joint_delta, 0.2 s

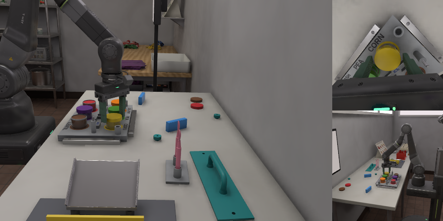R joints -1 27 108 0 45 44, 431 -60 924, 0 0 -100, -69 -73 0, 69. Torso joints 453. Base. Camera 558 -970 1268, 6 94 -33, 100 -5 4

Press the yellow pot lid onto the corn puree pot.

R500490495500515500500
